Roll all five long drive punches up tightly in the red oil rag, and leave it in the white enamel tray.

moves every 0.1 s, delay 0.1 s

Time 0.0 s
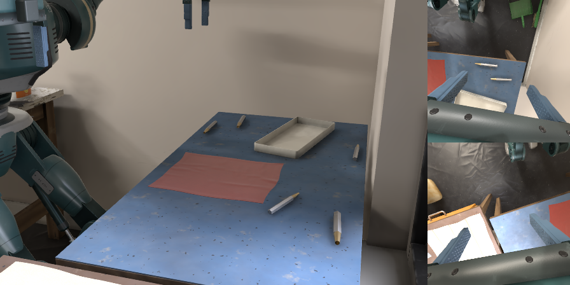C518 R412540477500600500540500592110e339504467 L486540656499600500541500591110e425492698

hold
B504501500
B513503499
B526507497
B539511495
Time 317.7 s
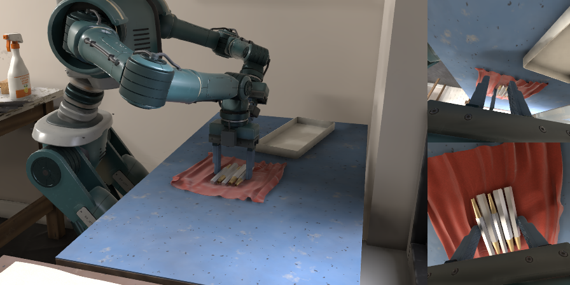C518 R511615538500600500592500461070e468545478 L517600587477582448591500459035e511557689

hold
R500499500500500500507
R500498500500500500508 L501500498
R500496500 L509499488
R500492500 L517498477
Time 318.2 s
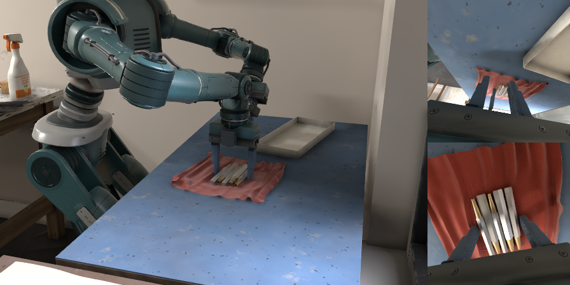C518 R511614538500600500592500461078e468545478 L517600587477582448591500459035e511557689

R500484499501500499500 L522497469
R501478495502500499460 L524497466
R506482484508500497460 L525498466
R512490473514501494460 L525499466
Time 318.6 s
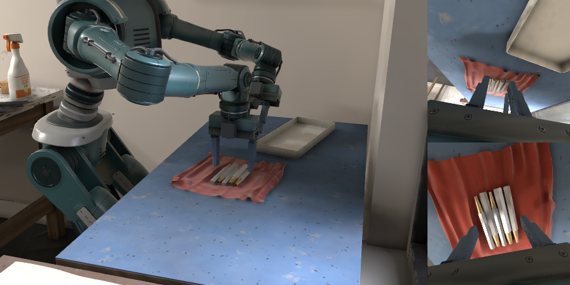C518 R511608538501600502592500461077e466543477 L525599575476582448591500459035e516557676

R515497465519501492468 L522503467
R517499463521500491500 L519507469
R518500461521500490500 L517511471
R518500462520501490500 L516513472
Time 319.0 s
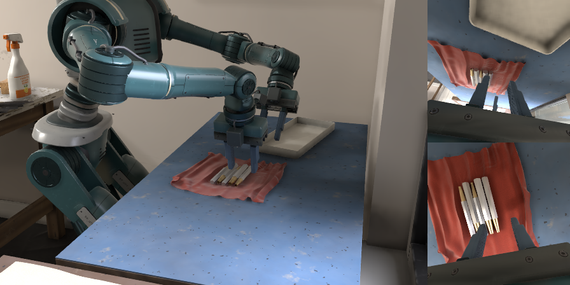C518 R517606525511596527592501460041e449542469 L535600561476582448591501459035e518557660

R516500465517501491500 L514514474
R513500471515500493500 L512513477
R507500484509500496500 L507508487
R503500495503500498500 L503503495
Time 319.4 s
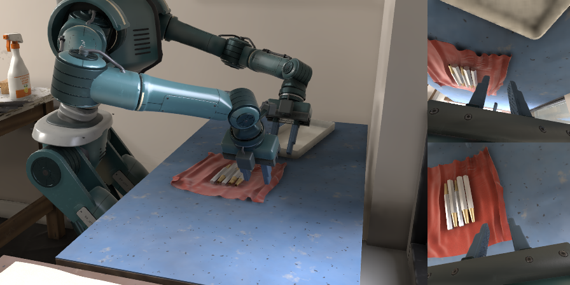C518 R524606510522584550591500460036e440542467 L541606550476582448591501459035e517558645

hold
R499500501
hold
hold
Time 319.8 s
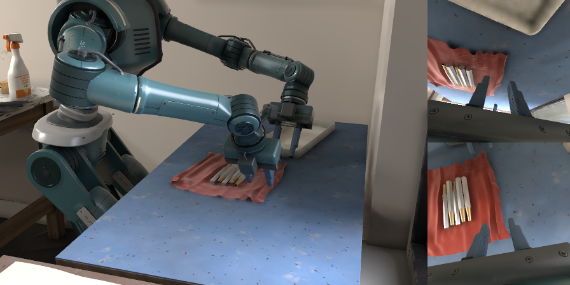C518 R525605509524582553591500459036e440543467 L541606549476582448591500459035e517559644

hold
hold
hold
R502507499 L502507499500500500497e500500498
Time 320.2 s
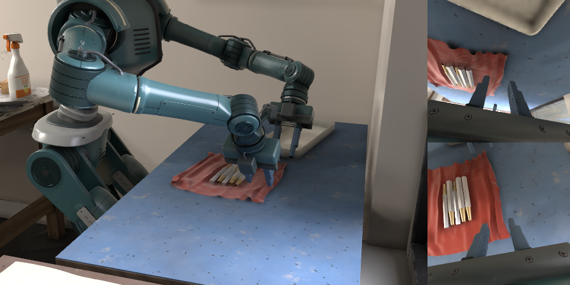C518 R525605509523582553591500459036e440543467 L541606549477582448591500459035e517559644

R503514499 L504514498e498503494
R503517499 L503516498e497505495
R501514499 L500514499
R500513500 L500513500
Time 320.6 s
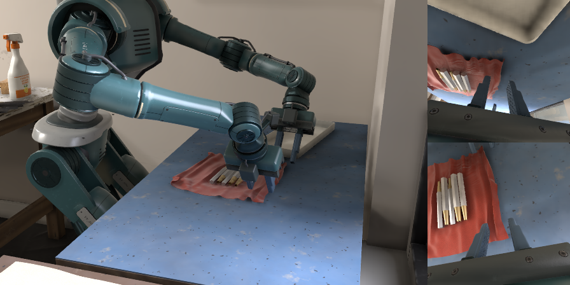C518 R526610508523582553591500460036e441544467 L543611549477582448591500459032e516560642

R499511500 L500512500
R496508502 L496508501
R492503504500500500464 L492503503500500500469
R489502505 L490504505
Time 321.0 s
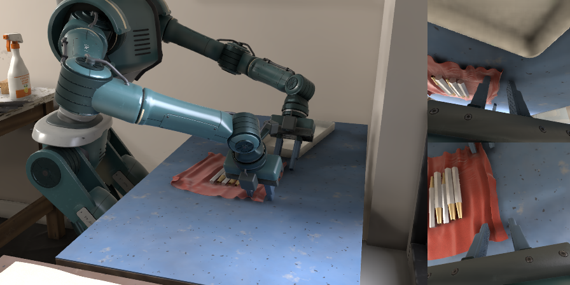C518 R525614509524582553591500459035e442546468 L542614549477582448591500459031e516562641

R489502504 L490503505
R493502502
R497502501 L497504502
hold
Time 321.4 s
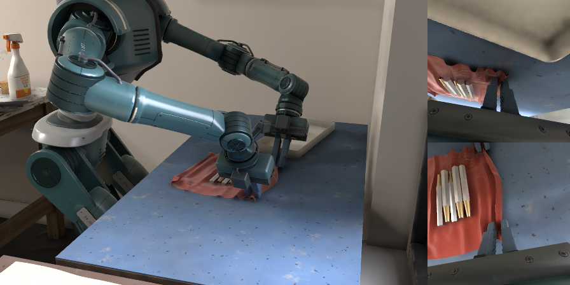C518 R522614510524582553591500460007e439545467 L538615550476582448591500459004e516563645

hold
L500504501
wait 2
R495494502 L496495503
R490486504 L491487505
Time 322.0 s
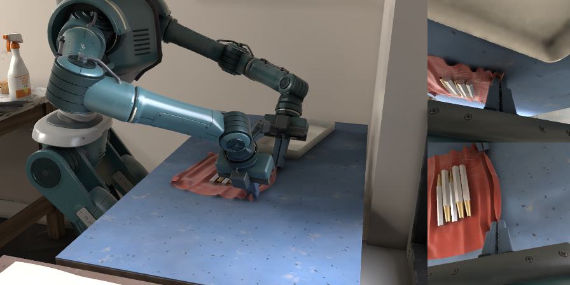C518 R521614510524582553591500460002e439545467 L538614550477582448591500459002e516563645

R487481507 L487480505
R484481508 L484480507
R480485509 L480484509e503493521
R477489511 L476489510e502495520
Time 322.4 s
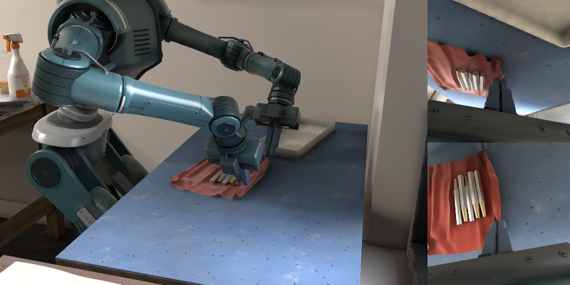C518 R515607513524582552591500459002e433541466 L533607553477582448591500459002e517561651

R477495511 L477496510e500499519
R479501509 L479501509e499502515
R481507508 L481506508500500501500e498504512
R483509509 L483509507
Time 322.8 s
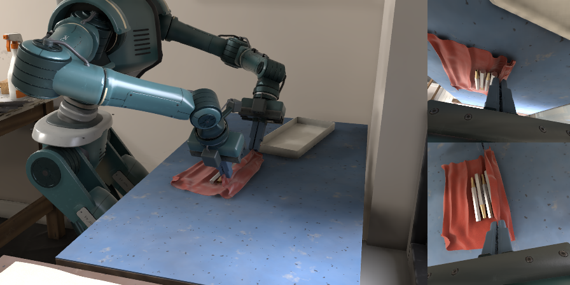C518 R506605517523582552591500460002e425538465 L523606557477582448591500459002e518560659

R487509507 L486510505
R491509505 L490509504
R493508503 L493508503
R494508503 L494508502
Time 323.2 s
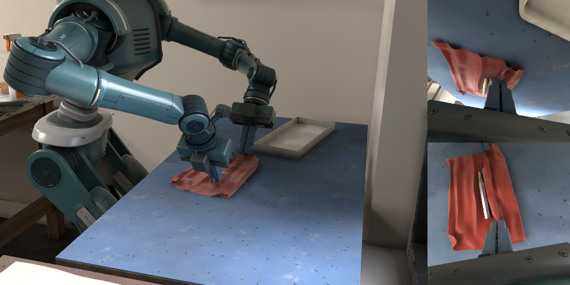C518 R501609520523582552591500460002e423537465 L518610559477582448591500460002e517562662

R496505502 L496505501
L499502501
hold
hold
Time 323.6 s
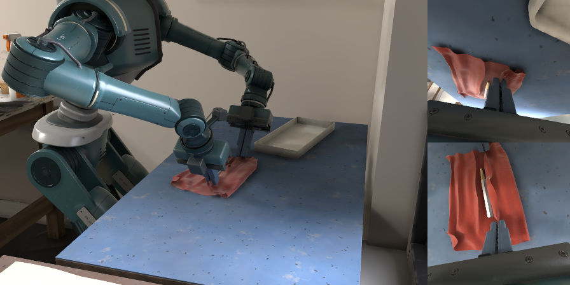C518 R500611520523582552591500460002e422537465 L517612560477582448591500460002e516563663

R499502500 L498502500
R497503501500500500510 L497503501500500500510
R496503501500500500509 L497503502500500500509
R497503502500500500505 L497502502500500500508
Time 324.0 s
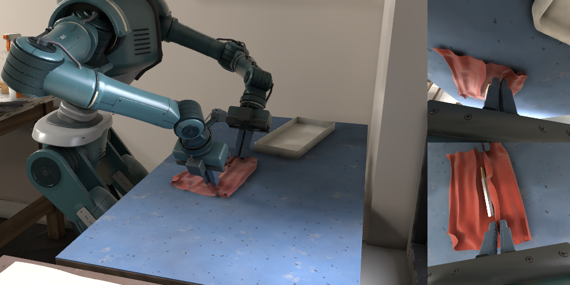C518 R499612521523582552591500460011e422537465 L516612560477582448591500460008e516564663

R495503503 L494503502
R492503504 L491503503
R489502505 L489502505
R488500506 L488501506
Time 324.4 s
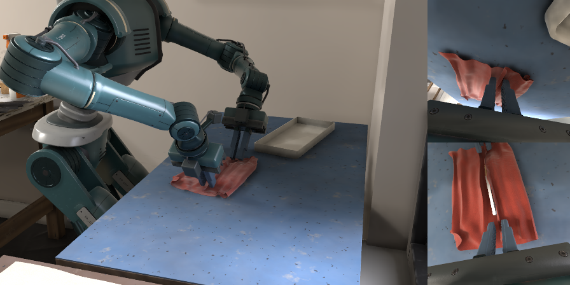C518 R496613522523582552591500460012e421537465 L513614561477582448591500460012e515564664

R488499505 L488500506
R488497505501500500522 L488497505500500500522
R488490505 L488490505
R488484506500500500500 L488483505
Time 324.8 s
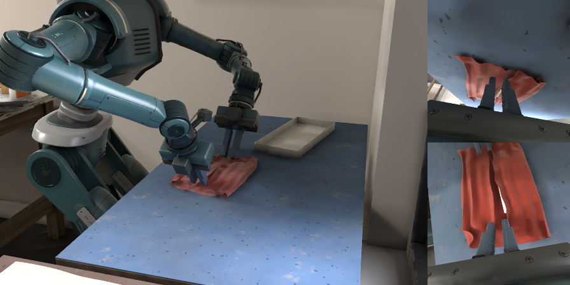C518 R491612524523582553591500459019e417535466 L508613563477582448592500460018e515565667

R485484508 L484483507
R481488510e482493504 L480488509e502492510
R479492511 L478493510
R480495511 L479496510
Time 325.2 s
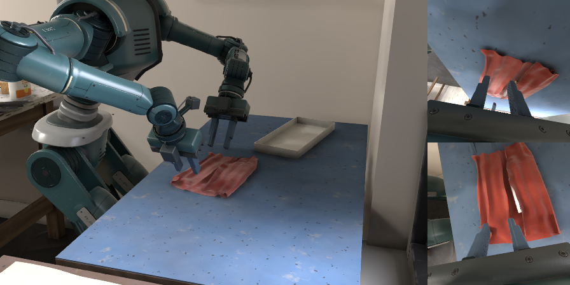C518 R484606527523582553591500459034e411531467 L501607567477582448592500460034e515562671

R487499507 L486498506
hold
R500500500
hold
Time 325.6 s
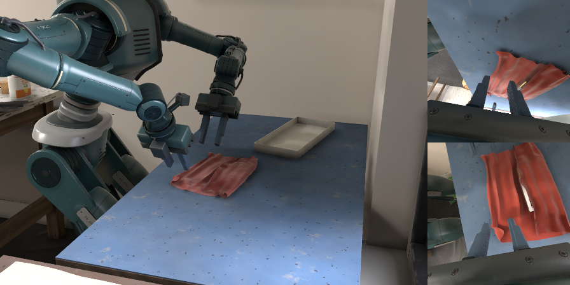C518 R479606530523582553591500459034e406529468 L496606569477582448592500460034e515562673

R502500501501500500540
R514499502502500499540
R529499504504500498540
R542498507505500497535
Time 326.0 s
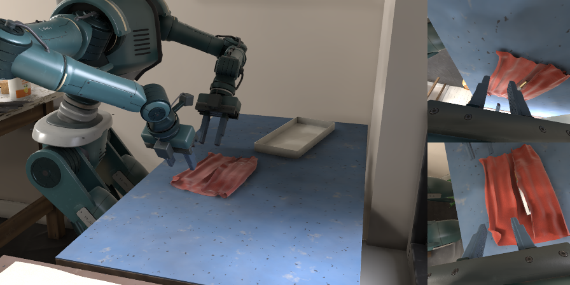C518 R483605530524581554591500460050e408530467 L496606569477582448592500460034e515562673

R549498509506500497500
R546500509506500497500
R539503509506500497500
R529506508505500497500
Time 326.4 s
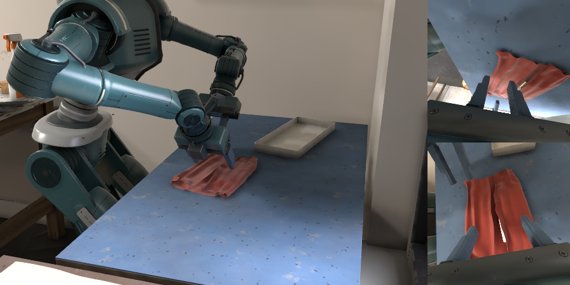C518 R502605534527574561592500460080e424538465 L497606569477582448592500460034e515562673

R521508507504500498500
R512506504
R504502502501501499500
hold
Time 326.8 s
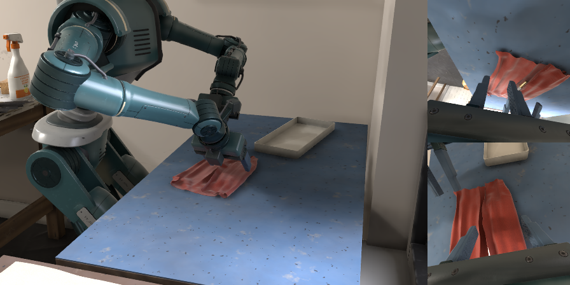C518 R510607537528571565592500460080e433543466 L497606569477582448592500460034e515562673

R499500499500500500500
hold
R500500500
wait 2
R501508500500500500497
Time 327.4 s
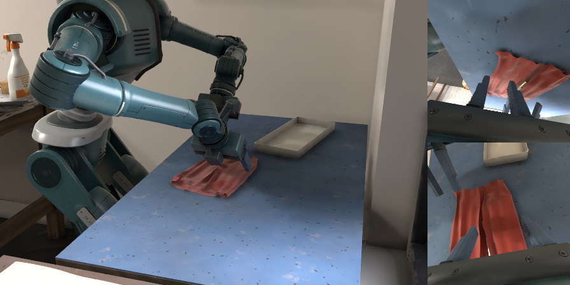C518 R510607537529570565592500460080e432543466 L496606569477582448592500460034e515562673

R501516499
R501516499
R500511499500500500496
R501506500
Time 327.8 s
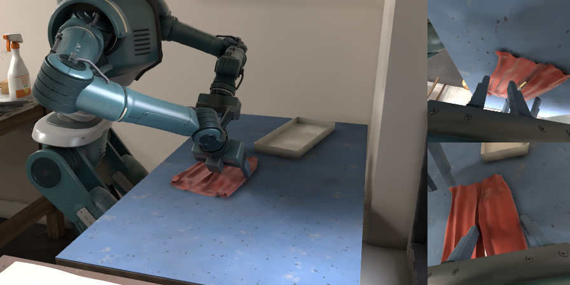C518 R510612537529570565592500460077e434544466 L497606569477582448592500460034e515562673

R502502499500500500495
R502500499
R502500499500500500494
R503500499
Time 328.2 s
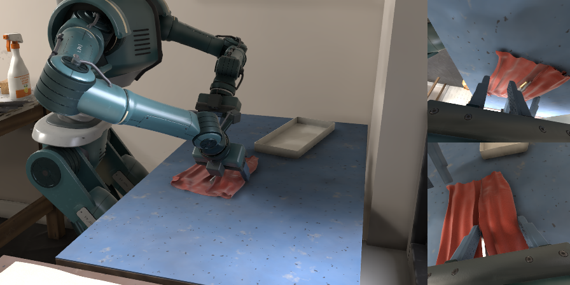C518 R511613537529570565592500460070e434545466 L496606569477582448592500460034e515562673

R503500498500500500490
R503500498500500500490
R503500499500500500490
R503500499
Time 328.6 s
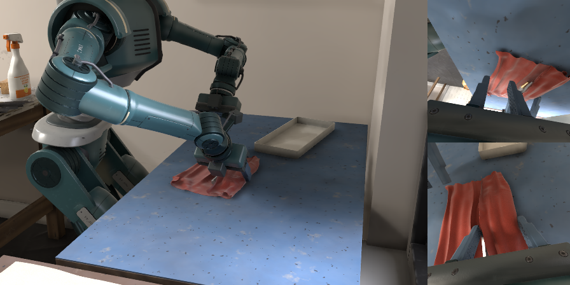C518 R512613536528570565592500460069e435545467 L496606569477582448592500460034e515562673

R502500499
hold
hold
hold
hold
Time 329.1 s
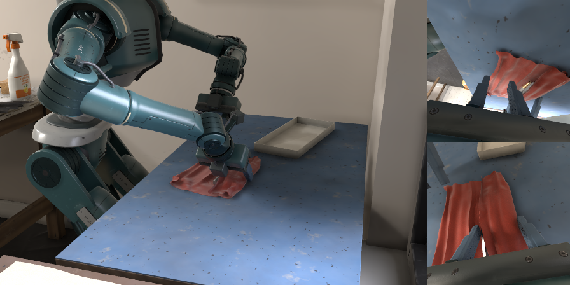C518 R512613536528570565592500460069e435546467 L496606569477582448592500460034e515562673

hold
hold
hold
hold
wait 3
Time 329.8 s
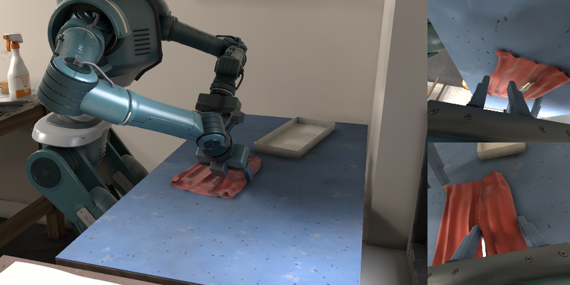C518 R512613536528570565592500460069e435546467 L496606569477582448592500460034e515562673

hold
hold
hold
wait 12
R500500500500501500510
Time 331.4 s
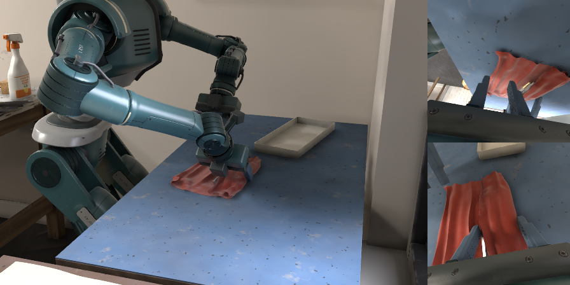C518 R512613536528570565592500460069e435546467 L496606569477582448592500460034e515562673

R500500500500501500504
hold
hold
hold
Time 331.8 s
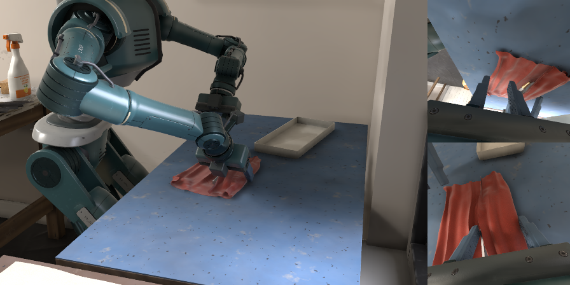C518 R512613536529570565591500459073e435546467 L496606569477582448592500460034e515562673

R500499500
R500498500
R500496500
R500496500
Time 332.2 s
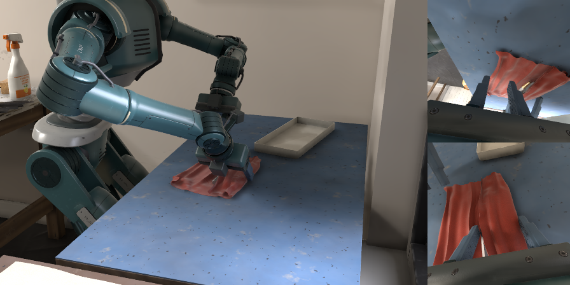C518 R512613536529570565591500459073e435545467 L496606569477582448592500460034e515562673

hold
hold
R500500499500500500493
hold
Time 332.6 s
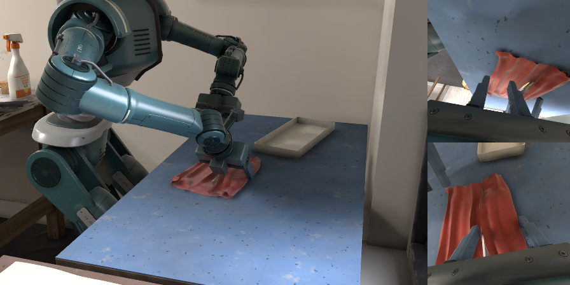C518 R512612536529570565591500459072e435545466 L496606569477582448592500460034e515562673

hold
R501501500499500500492
hold
hold
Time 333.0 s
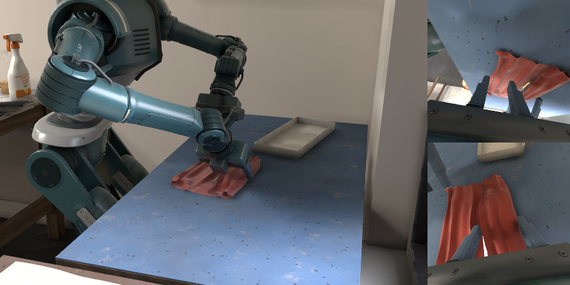C518 R512611536529570565591500459065e435545466 L496606569477582448592500460034e515562673

hold
R499504500500499500497
hold
hold
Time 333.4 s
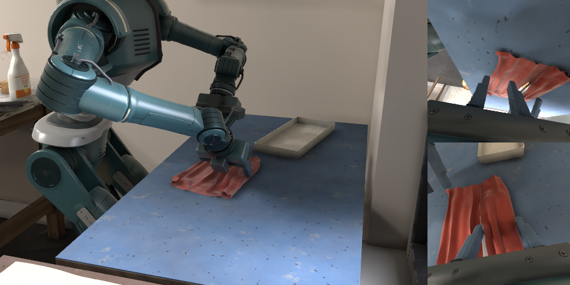C518 R513611536529570566592500460059e435545466 L496606569477582448592500460034e515562673

R499505500499500500500
R499506500
hold
R499507500499500500497
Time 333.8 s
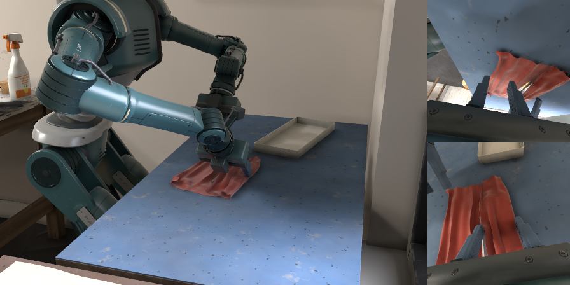C518 R513611536529570566591500460058e435545466 L496606569477582448592500460034e515562673

R499508500499500500496
R499509499e503499500
R499510500
hold
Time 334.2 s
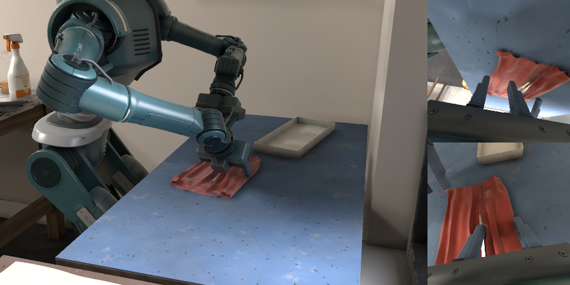C518 R513611536529569566591500459055e435545466 L496606569477582448592500460034e515562673

R498511500 L501500500
hold
hold
hold
R498507500
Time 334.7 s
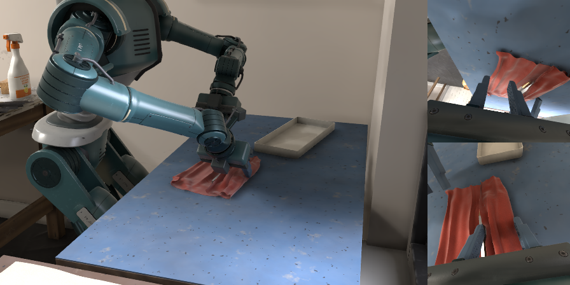C518 R513611536529569566591501459055e436544466 L496606569477582448592500460034e515562673

R498504500
R497501500
R497498500498499500513
R498497501
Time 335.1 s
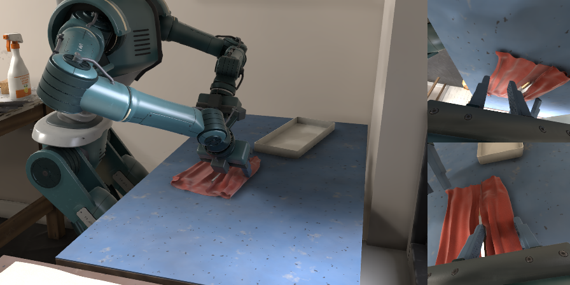C518 R513611536529570566591501459055e435544466 L497606569477582448592500460034e515562673

R499498501500500499517
R499500501
R499502500500500500500
R500505501
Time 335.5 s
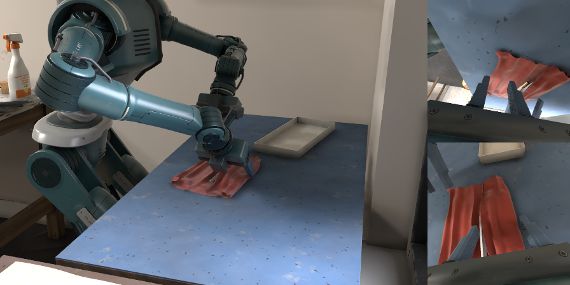C518 R512610536529570565591500460076e435544466 L497606569477582448592500460034e515562673

R500507500
R500506500
R500504499
hold
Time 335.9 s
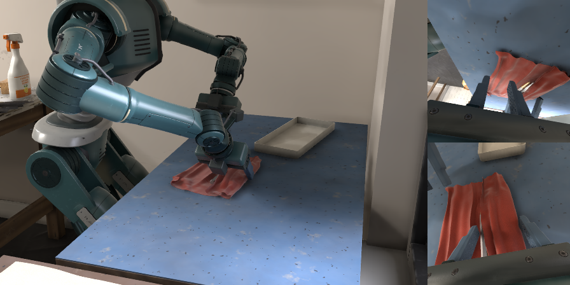C518 R512612536529570565592500460076e435544466 L497606569477582448592500460034e515562673

R500501500
R500501500500500500494
hold
R501500500
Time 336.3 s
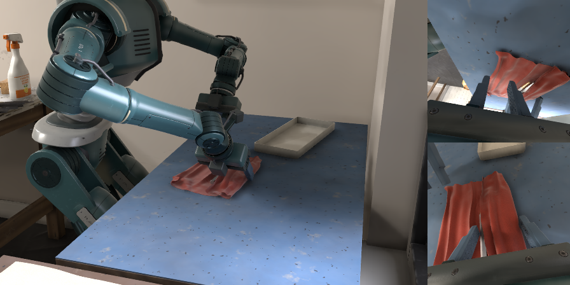C518 R512613536528570565592500460071e435545466 L497606569477582448592500460034e515562673

hold
hold
R500500500500500500493
hold
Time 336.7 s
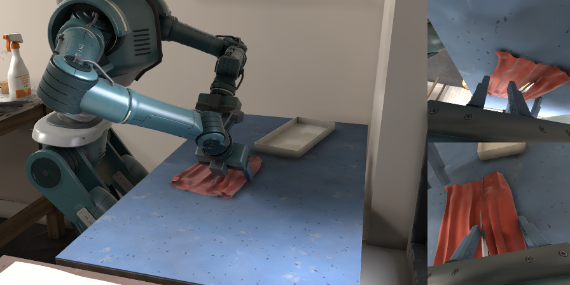C518 R512613536528570565592500460070e436545466 L497606569477582448592500460034e515562673

hold
hold
hold
R500500500500500500504
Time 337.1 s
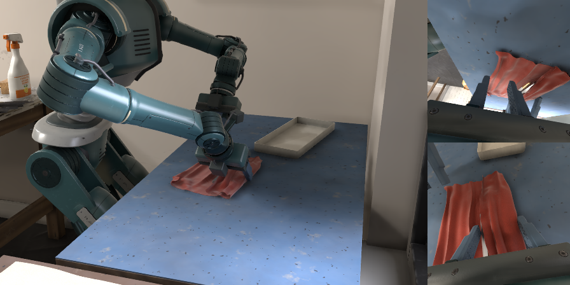C518 R512613536529570565592500460069e436545466 L497606569477582448592500460034e515562673

hold
hold
hold
hold
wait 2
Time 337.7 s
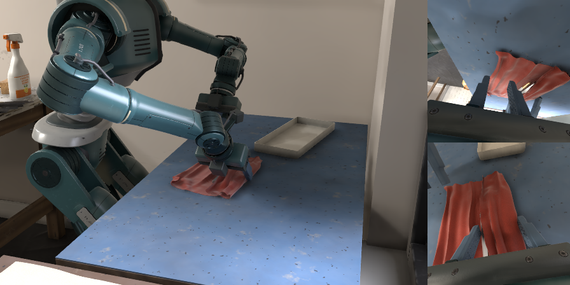C518 R512613536529570565592500460069e435545466 L497606569477582448592500460034e515562673

hold
hold
hold
hold
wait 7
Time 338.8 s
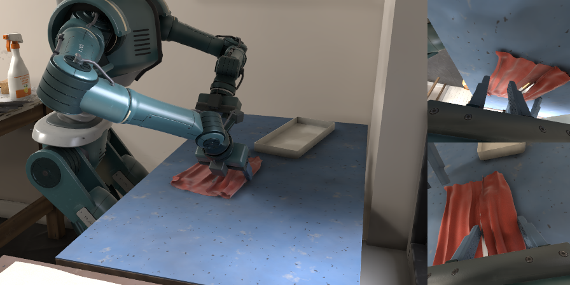C518 R512613536529570565592500460069e435545466 L497606569477582448592500460034e515562673

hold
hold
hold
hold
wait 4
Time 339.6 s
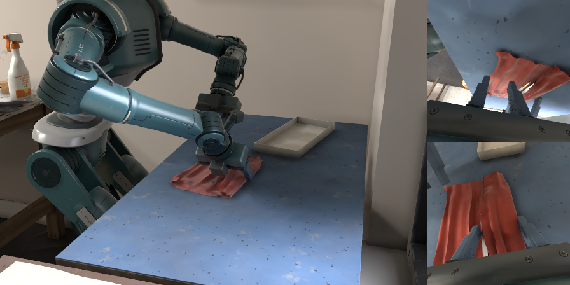C518 R512613536529570565592500460069e435545466 L497606569477582448592500460034e515562673

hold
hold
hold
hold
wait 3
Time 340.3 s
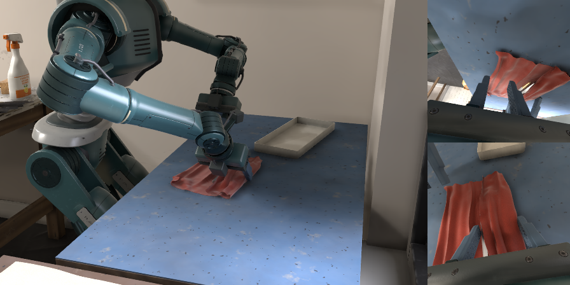C518 R512613536529570565592500460068e435545466 L497606569477582448592500460034e515562673

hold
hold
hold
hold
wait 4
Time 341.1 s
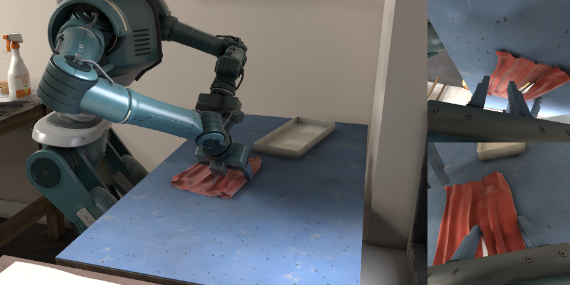C518 R512613536529570565592500460068e435545466 L497606569477582448592500460034e515562673

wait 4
R500500500500500500490
hold
hold
hold
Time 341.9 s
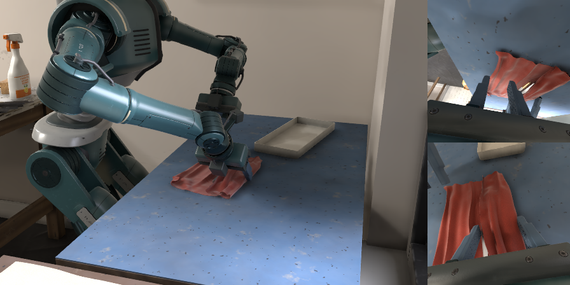C518 R512613536529570565592500460068e435545466 L497606569477582448592500460034e515562673

hold
hold
R500501500
hold
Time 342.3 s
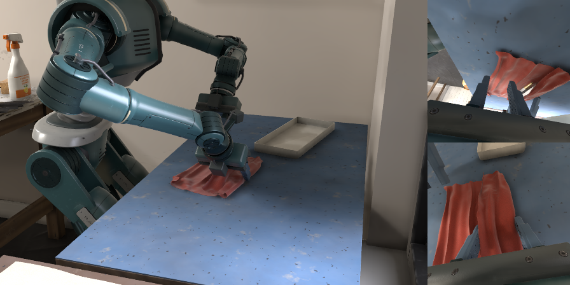C518 R512613536529570565592500460059e435545466 L497606569477582448592500460034e515562673

R501501500500500500497
R501502500500500500508
R501502500500500500506
R500502500
